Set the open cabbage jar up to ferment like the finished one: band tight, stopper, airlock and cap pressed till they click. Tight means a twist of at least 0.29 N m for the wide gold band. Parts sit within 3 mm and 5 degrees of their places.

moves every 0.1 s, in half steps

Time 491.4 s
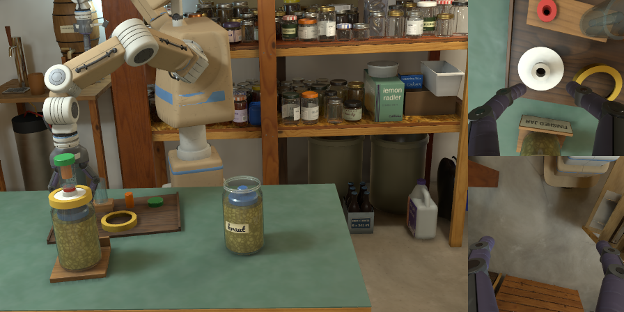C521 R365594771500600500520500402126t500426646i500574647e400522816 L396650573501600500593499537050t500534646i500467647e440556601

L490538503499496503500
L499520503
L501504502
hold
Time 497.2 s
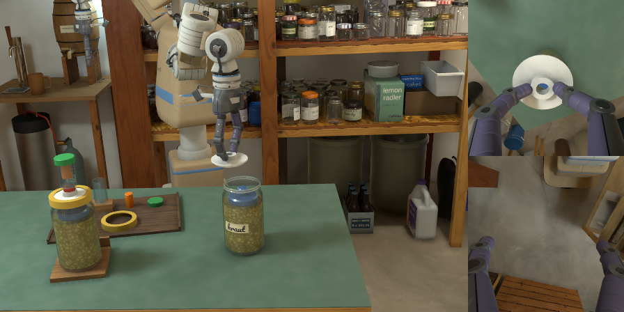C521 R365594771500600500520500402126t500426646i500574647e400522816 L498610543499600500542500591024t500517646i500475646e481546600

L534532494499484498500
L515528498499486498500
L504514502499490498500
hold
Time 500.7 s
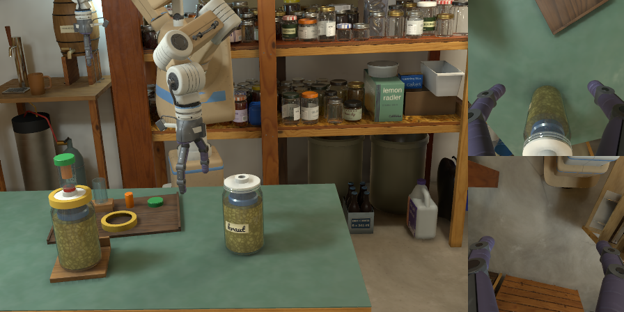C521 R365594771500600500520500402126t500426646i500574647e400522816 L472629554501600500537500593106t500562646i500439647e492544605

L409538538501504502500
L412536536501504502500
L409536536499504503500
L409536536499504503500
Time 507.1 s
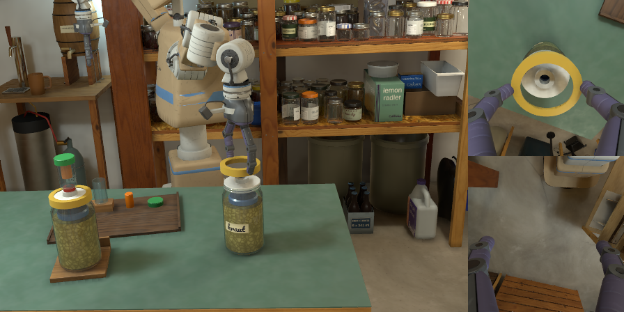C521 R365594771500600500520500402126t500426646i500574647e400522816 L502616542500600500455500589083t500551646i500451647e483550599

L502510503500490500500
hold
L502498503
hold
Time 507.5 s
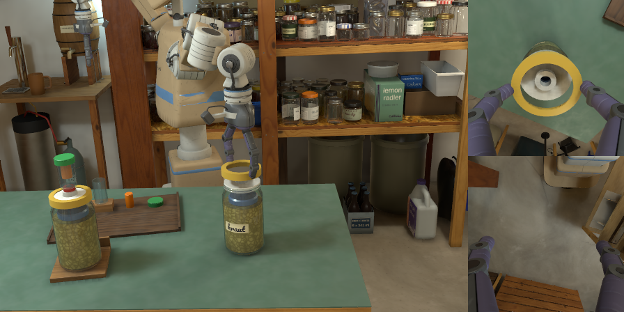C521 R365594771500600500520500402126t500426646i500574647e400522816 L503617542500600500451500587083t500551646i500451647e483552598

hold
L501504502
L503510501
L503516501
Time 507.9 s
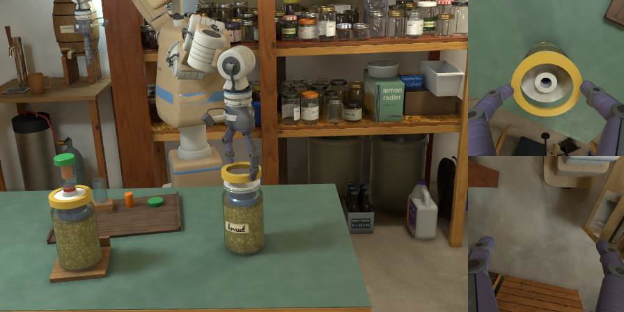C521 R365594771500600500520500402126t500426646i500574647e400522816 L503619541500600500451500587083t500551646i500451647e483553598

L501518502
L500516504
L502516503
L502514503
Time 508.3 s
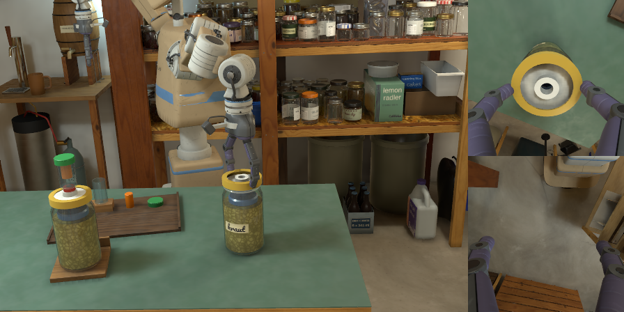C521 R365594771500600500520500402126t500426646i500574647e400522816 L503623541500600500451500587083t500551646i500451647e485555597

L502510503
hold
L502504503
hold
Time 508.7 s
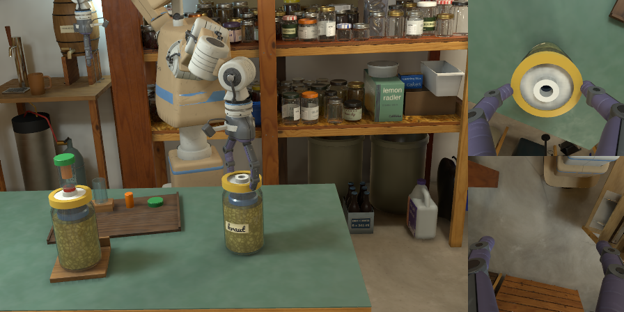C521 R365594771500600500520500402126t500426646i500574647e400522816 L503624542500600500451500587083t500551646i500451647e485555597

hold
L503504501500516500500
L503504501500534500500
L503504501499554498500
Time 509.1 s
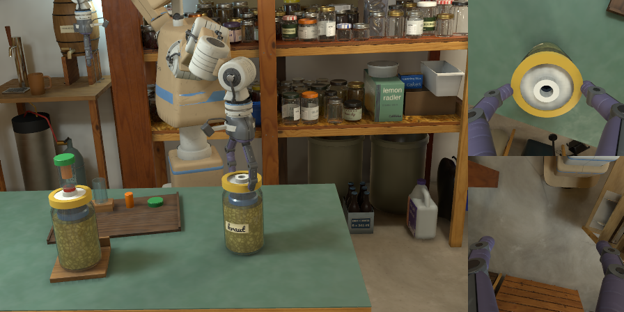C521 R365594771500600500520500402126t500426646i500574647e400522816 L503624541499600500462500592083t500551646i500451646e486555597

L503504501499574498500
L503504501500588500500
L503504501500598500500
L501504502500604500500
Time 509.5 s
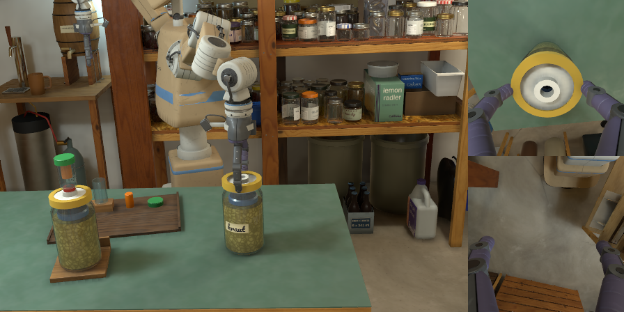C521 R365594771500600500520500402126t500426646i500574647e400522815 L502624541500600500524500597083t500551646i500452646e487551600

L501504502499604498500
L502504503499604498500
L502504503500604500500
L502504503500604500500
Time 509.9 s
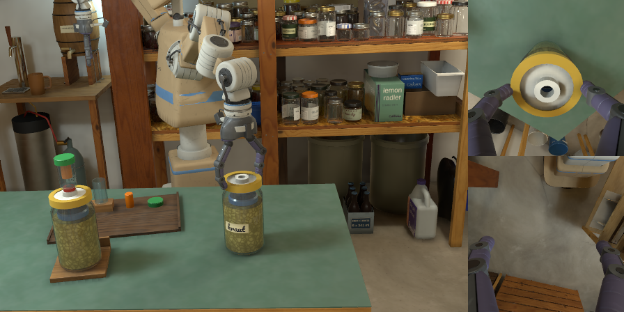C521 R365594771500600500520500402126t500426646i500574647e400522815 L502625542500600500585500553083t500551646i500451646e488547602

L502504503500606500500
L502504503500604500500
L502504503500604500500
L502504503500606500500
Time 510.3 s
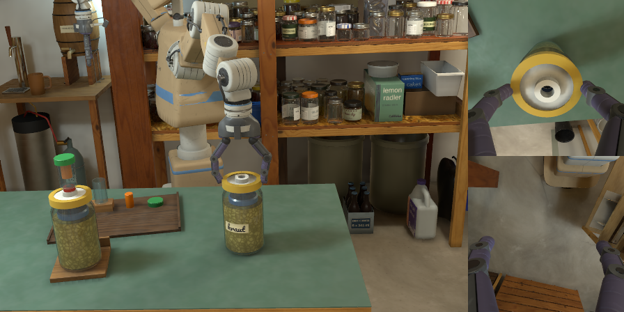C521 R365594771500600500520500402126t500426646i500574647e400522815 L502625542500600500598500479083t500551646i500451646e487544603

L502504503502606499500
L502504503501604497500
L502504503500604500500
L504502502500602500500
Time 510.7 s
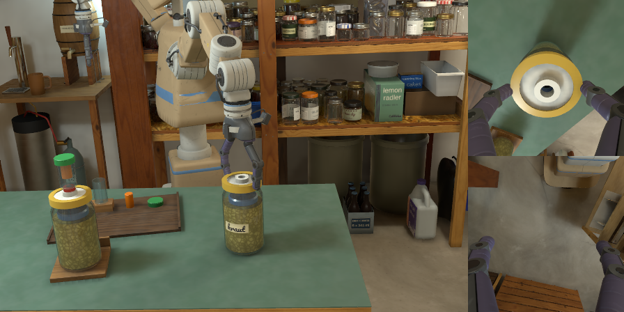C521 R365594771500600500520500402126t500426646i500574647e400522815 L503625542500600501555500417083t500551646i500451646e485543603

L504502502500606500500
L504504502500606500500
L504504502500604500500
L504502502500604500500
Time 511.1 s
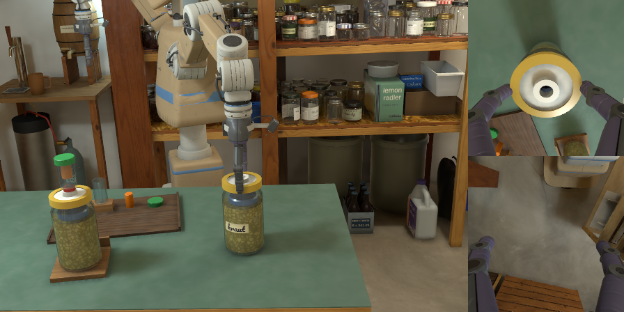C521 R365594771500600500520500402126t500426646i500574647e400522815 L503625542500600500490500401083t500550646i500451646e484544603

L504502502500604500500e494516490
L504504502500604500500
L504502502500606500500
L504502502500604500500
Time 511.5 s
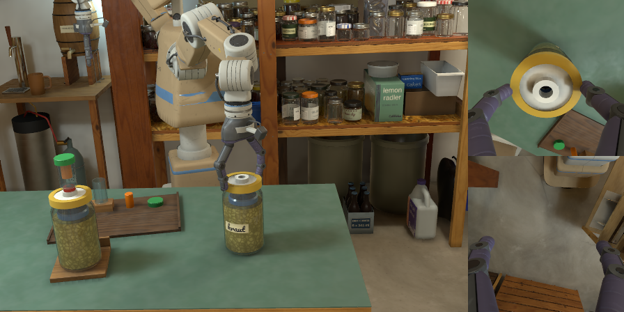C521 R365594771500600500520500402126t500426646i500574647e400522815 L503625542501600500423500436083t500551646i500451646e484547601

L504504502500600500500
L504502502500586500500
L504502502500566500500
L504502502500538500500
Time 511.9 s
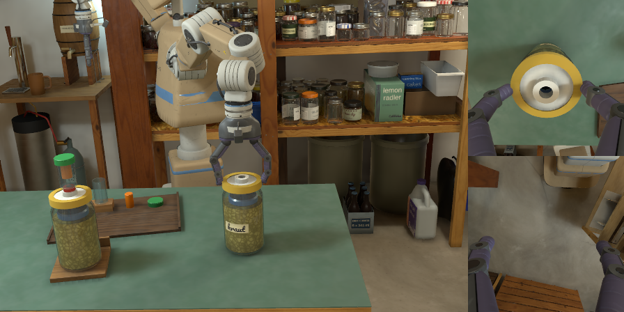C521 R365594771500600500520500402126t500426646i500574647e400522815 L503625542500600499400500505083t500551646i500451646e485550599

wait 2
Lt500491500i500514500
L504500502t500497500i500505500
Lt500501500i500499500
L504498502500496500500t500503500i500497500
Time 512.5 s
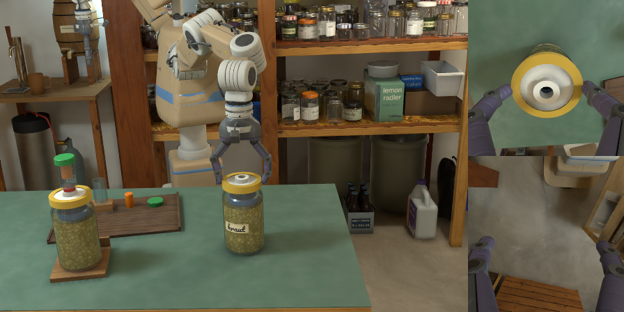C521 R365594771500600500520500402126t500426646i500574647e400522815 L503625542500600499400500510085t500552646i500451646e485550599

L502496503500476500500t500504500i500495500
L502496503500452500500t500507500i500491500
L502496503500428500500t500505500i500493500
L502496503500408500500t500502500i500496500
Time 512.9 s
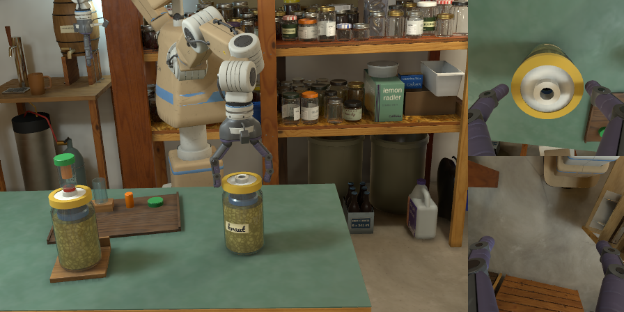C521 R365594771500600500520500402126t500426646i500574647e400522816 L503625541500600500403500476100t500559646i500443646e484548600

L501496502500400500500
L501496502500398500500
L502496503500398500500
L500496504500400500500
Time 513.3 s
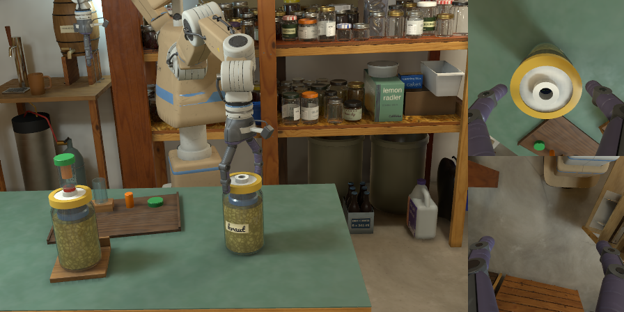C521 R365594771500600500520500402126t500426646i500574647e400522816 L503625541500600500439500421100t500559646i500442646e484545602

L501496502500418500500
L501496502500432500500
L499492503500448500500
L498490504500460500500
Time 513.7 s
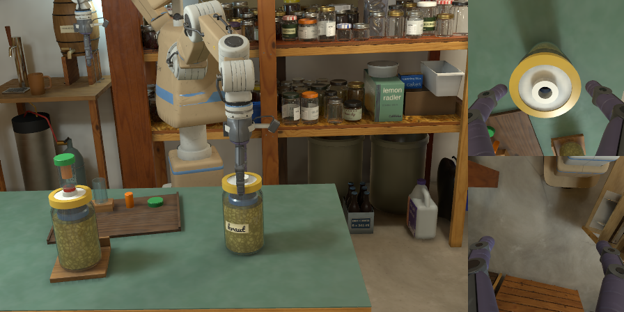C521 R365594771500600500520500402126t500426646i500574647e400522816 L503625542500600501498501400100t500559646i500442646e484544603

L498492504500478500500
L500494504
hold
hold
Lt500493500i500505500
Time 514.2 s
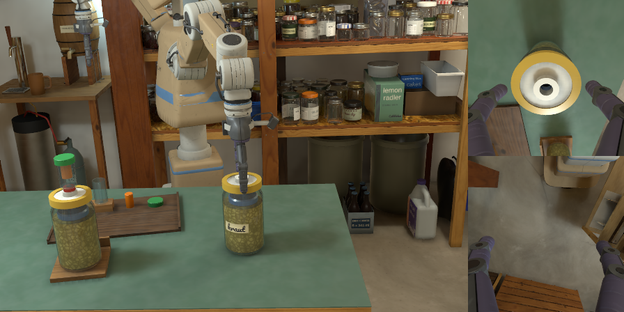C521 R365594771500600500520500402126t500426646i500574647e400522816 L503624542500600501508501400100t500559646i500442646e484543603

hold
L501498502i500506500
Li500506500
Li500506500
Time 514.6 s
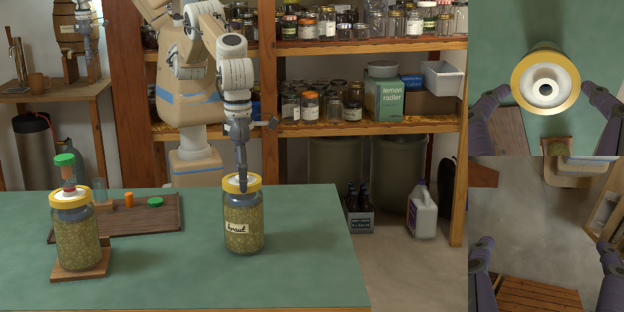C521 R365594771500600500520500402126t500426646i500574647e400522816 L503624542500600501507501400088t500552646i500448646e484543603

Lt500499500i500501500
Lt500500501i500505501
Lt500495501i500512501
Lt500490501i500519500
Lt500490500i500519499
L503498501500502500500t500489500i500520499
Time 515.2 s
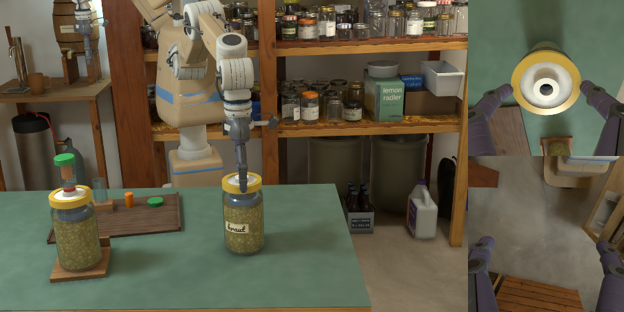C521 R365594771500600500520500402126t500426646i500574647e400522816 L503624542500600501507501400085t500551647i500450647e484543603

L501500502500516500500
L501502502497530499500
L501500502498546501500
L502500503500560500500
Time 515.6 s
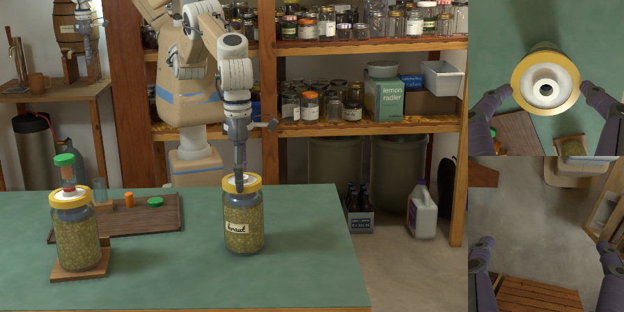C521 R365594771500600500520500402126t500426646i500574647e400522816 L503624542500600500487500401084t500551647i500450647e484543603

L502500503500580500500
L501500502500596500500
L501500502500602500500
L502500503500606500500
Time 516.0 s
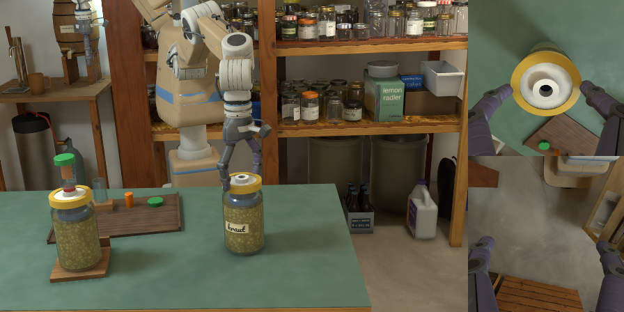C521 R365594771500600500520500402126t500426646i500574647e400522815 L503625542501600500428500431084t500551647i500450647e483545602

L502498503500604500500
L502500503500604500500e507526489
L504500502500602500500
L502498503500602500500
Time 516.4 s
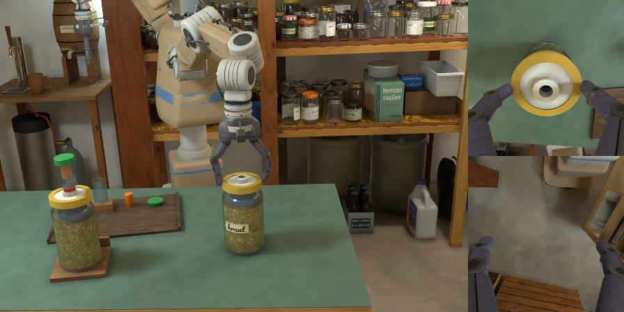C521 R365594771500600500520500402126t500426646i500574647e400522815 L503625542501600500400501502084t500552647i500451647e484549600

L502498503500604500500
L502500503500600500500
L502498503500588500500
L502498503500572500500e510514497
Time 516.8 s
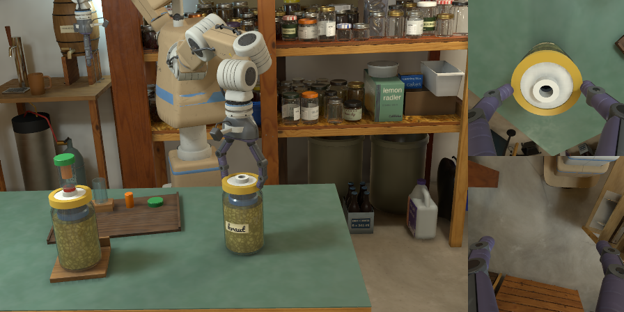C521 R365594771500600500520500402126t500426646i500574647e400522816 L503625542500600499427501569084t500552647i500451647e487554598

L502498503500542500500
hold
hold
L501500502t500486499i500522498
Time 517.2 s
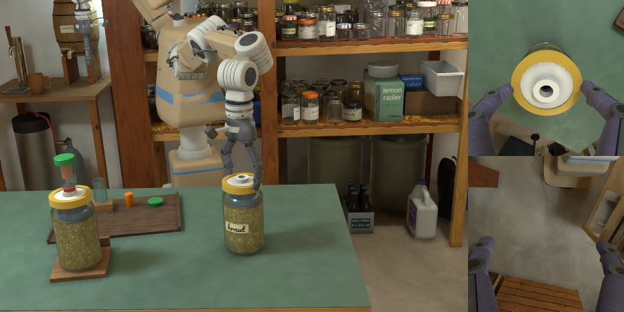C521 R365594771500600500520500402126t500426646i500574647e400522816 L503625542500600500442500581084t500552647i500451647e488554598

L501502502500500500500t500483499i500526497
L502504503t500482499i500527497
L502506503
L501508502
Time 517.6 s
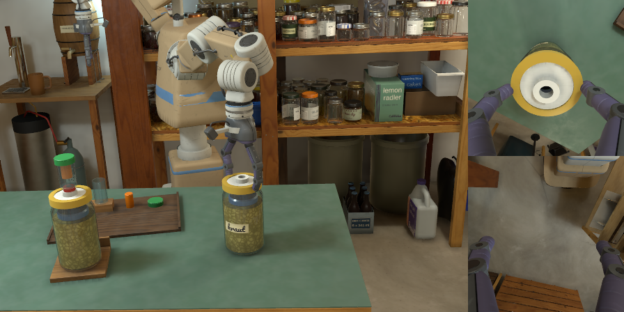C521 R365594771500600500520500402126t500426646i500574647e400522816 L503625542500600499442500581083t500551646i500451646e488555598

L501510502501500502500
L501510502501508502500
L501510502502514499500
hold
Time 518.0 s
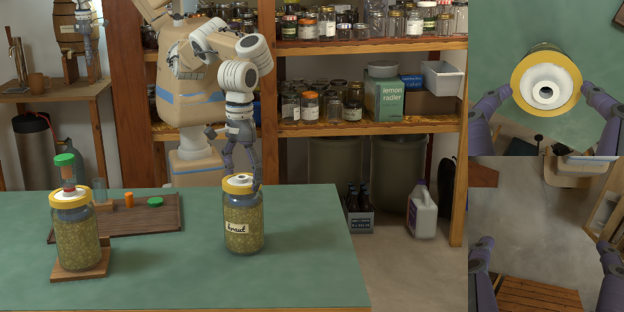C521 R365594771500600500520500402126t500426646i500574647e400522815 L503626542500600500446500584083t500551646i500451646e488556598

hold
hold
L501510502501510502500e496502498
L501510502501518502500e495498499
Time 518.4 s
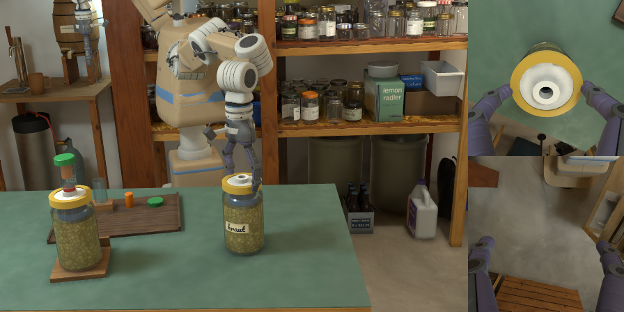C521 R365594771500600500520500402126t500426646i500574647e400522815 L503626542500600500449500586083t500551646i500451646e488556598

L501510502500518500500
L501508502500516500500
L501508502501514502500
L501508502501510502500
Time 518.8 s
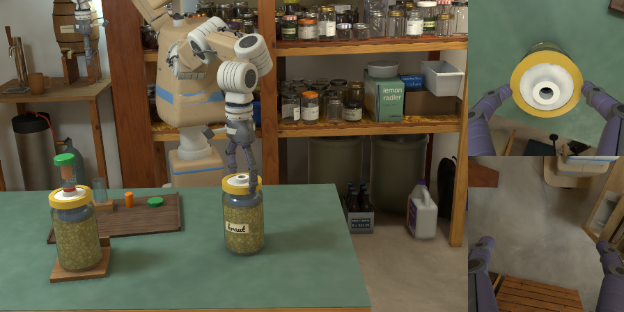C521 R365594771500600500520500402126t500426646i500574647e400522815 L503626542500600500460500592083t500551646i500451646e488555598

hold
hold
hold
L501508502500506500500
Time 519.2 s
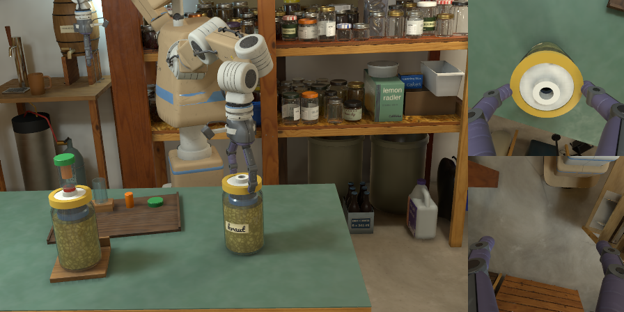C521 R365594771500600500520500402126t500426646i500574647e400522815 L503626542500600500462500592083t500551646i500451646e488556598

L501506502500510500500
L501506502500512500500e497500499
L501508502501510502500
L501506502501508502500
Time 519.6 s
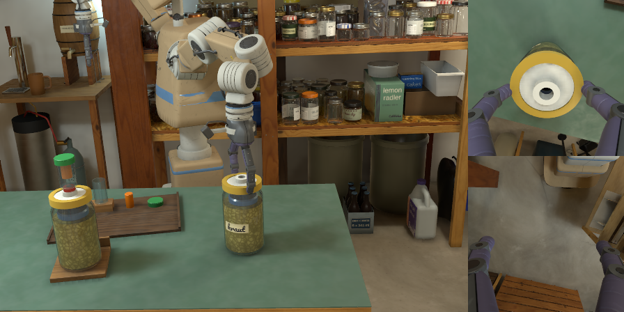C521 R365594771500600500520500402126t500426646i500574647e400522815 L503626542500600500468500595083t500551646i500451646e488555598

L501506502500508500500
hold
L501498502500500500500
hold
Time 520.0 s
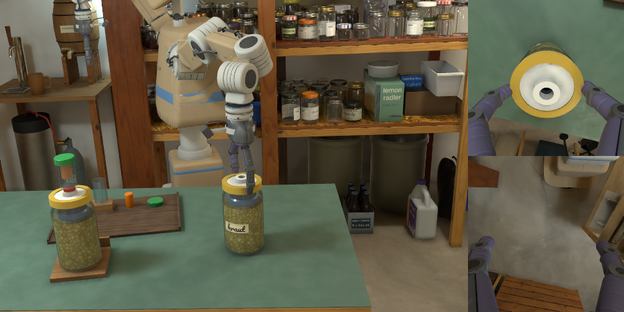C521 R365594771500600500520500402126t500426646i500574647e400522815 L503626541500600500469500595083t500551646i500452646e488555598

L501498502
hold
hold
L501496502500498500500t500484500i500524499
Lt500493500i500511500
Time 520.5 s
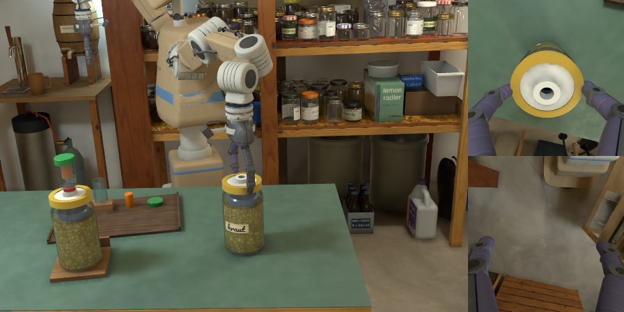C521 R365594771500600500520500402126t500426646i500574647e400522815 L503626541500600500468500595083t500552646i500452646e488555598

L502494503498498501500t500501500i500499500
L502490503t500502500i500497500
L502478503t500504500i500495500
L500468504t500507500i500491500
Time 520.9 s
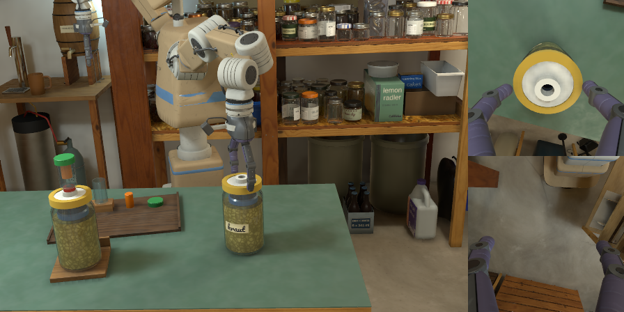C521 R365594771500600500520500402126t500426646i500574647e400522816 L503623541500600499468500595091t500556646i500448646e488554599

L500470504t500505500i500494500
L502476503t500501500
L502484503
hold
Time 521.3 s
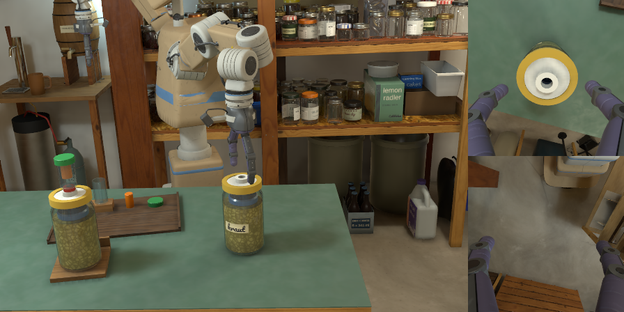C521 R365594771500600500520500402126t500426646i500574647e400522816 L503619541500600500468500595098t500558646i500443646e490552600

hold
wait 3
L501498502e489490502
Le483476506
Le479472508
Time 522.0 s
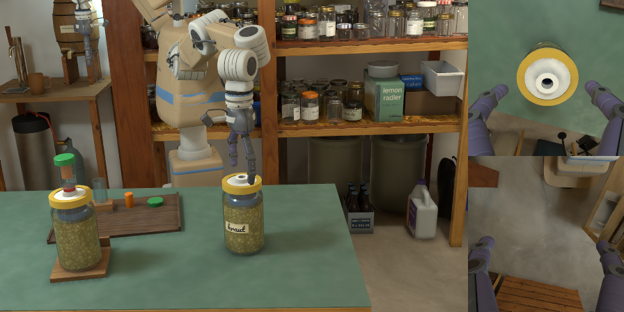C521 R365594771500600500520500402126t500426646i500574647e400522816 L503619541499600500468500595098t500558646i500443646e488550601

Le482472509
Le485476509
Le492480510
hold
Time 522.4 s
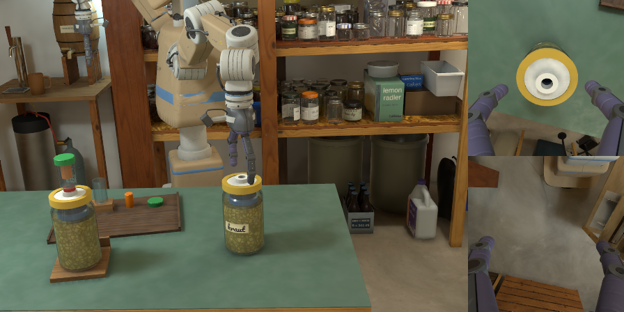C521 R365594771500600500520500402126t500426646i500574647e400522816 L503619541499600500468500595098t500558646i500443646e485544603

Le495488508
hold
L497490507t500489500i500510500
L489480509499496498500t500486500i500513500
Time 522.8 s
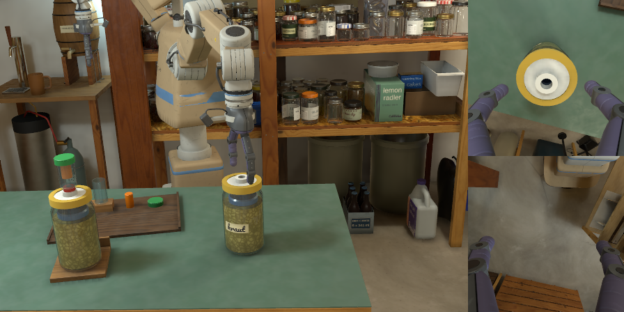C521 R365594771500600500520500402126t500426646i500574647e400522816 L503619542499600500468500595094t500555646i500445646e485542604

L473474516500492500500i500513500
L447480527500490500500i500513500
L424492536500490500500t500498500i500512500
L408506546500490500500t500497500i500512500
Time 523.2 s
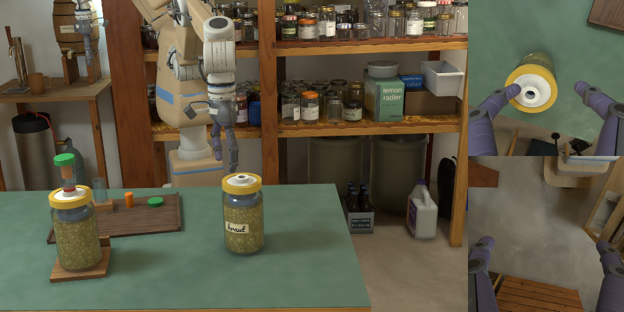C521 R365594771500600500520500402126t500426646i500574647e400522816 L492616547500600499462501592066t500544646i500462646e476533609

L402514550501490502500t500494500i500511500
L399518549501490502500t500489500i500505500
L407518544501490502500t500488500i500504500e463478524
L428514536501492502500t500499500i500503500e512482521
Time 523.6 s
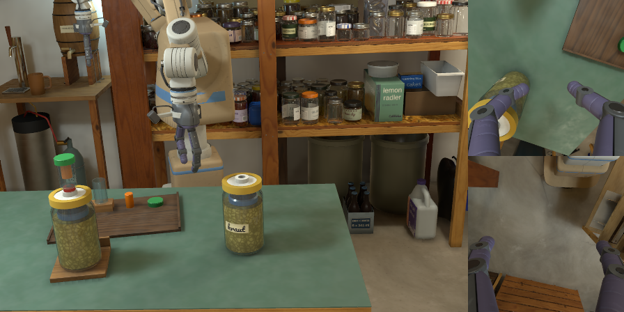C521 R365594771500600500520500402126t500426646i500574647e400522815 L470620557500600499455501589046t500533646i500471646e464527615

L440510532501494502500t500496499i500511498e535488512
L446506530500494500500t500498500i500501500e520494507
L431512537500492500500t500490498i500508498e504498502
L412518544500490500500t500497500i500496501e500504496
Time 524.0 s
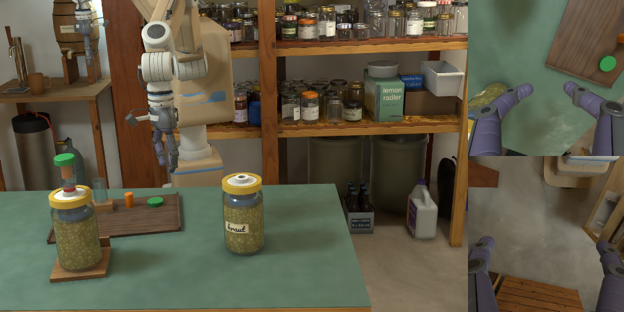C521 R365594771500600500520500402126t500426646i500574647e400522816 L456623564500600500450500587036t500529646i500477646e469524617

L401520548500490500500e500512484
L401518548501490502500e497520476
L403518549501490502500e489528469
L403520549501490502500e478536464
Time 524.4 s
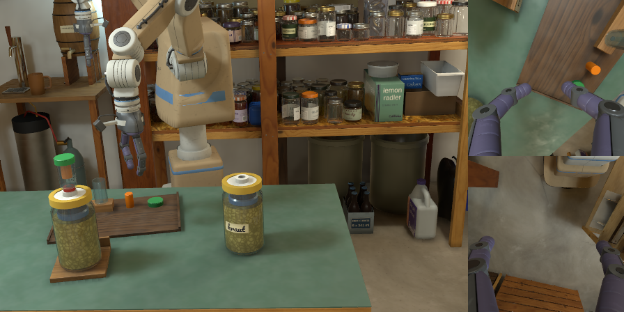C521 R365594771500600500520500402126t500426646i500574647e400522816 L434628574500600500443500582038t500528646i500473647e468528613

L402518547501490502500e467538464
L399518549501490502500e447534474
L397520550501490502500e429526487
L401520548499490503500e424528490
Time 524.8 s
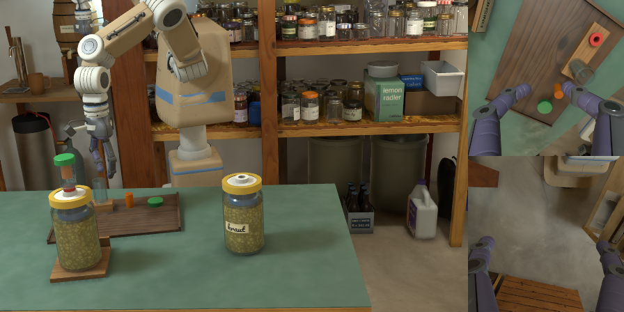C521 R365594771500600500520500402126t500426646i500574647e400522816 L413633584501600500437500578038t500528646i500473647e457535608

L403530549499490503500e421534494
L410542545501490502500e419540497
L430552535501492502500e430548493
L453560526501492502500e446548492
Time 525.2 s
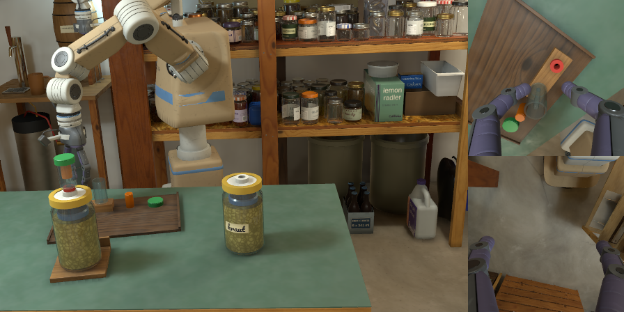C521 R365594771500600500520500402126t500426646i500574647e400522816 L394642593501600500431501573038t500528646i500473647e441543607

L473556516499490503500
L488540507499492503500
L498520504
hold
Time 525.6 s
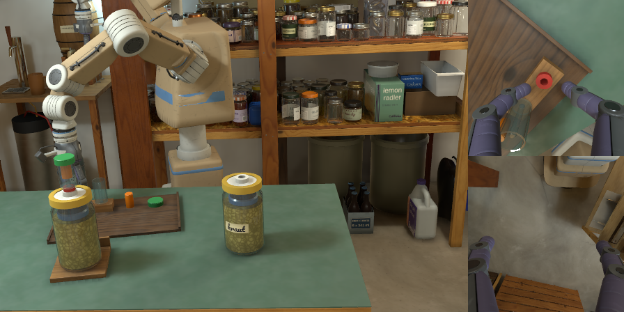C521 R365594771500600500520500402126t500426646i500574647e400522816 L390652595501600500427500569038t500528646i500473647e435549606

hold
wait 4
L503496501
hold
hold
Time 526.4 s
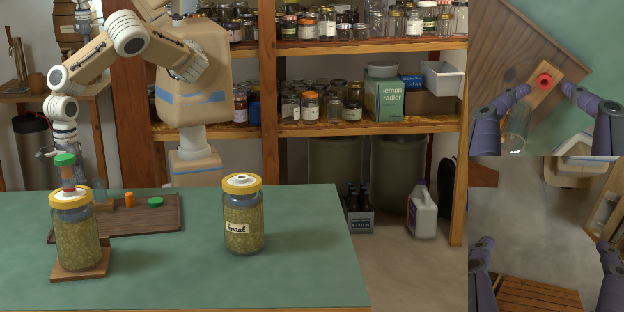C521 R365594771500600500520500402126t500426646i500574647e400522816 L390652595500600500428500569038t500528646i500473647e435549606

L504510502
L505520501
L504522502
L504516502
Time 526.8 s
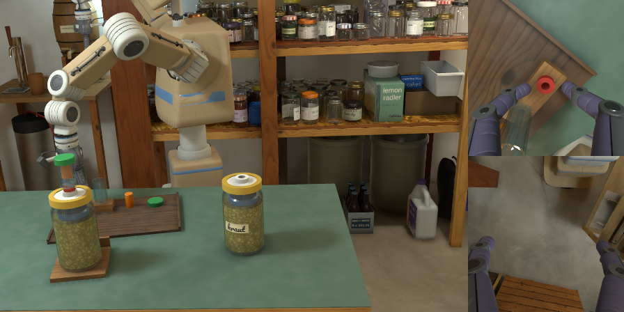C521 R365594771500600500520500402126t500426646i500574647e400522816 L390656595500600500428500569038t500528646i500473647e435552605

hold
L501498502
hold
Li500499500
Lt500496500i500504500
hold
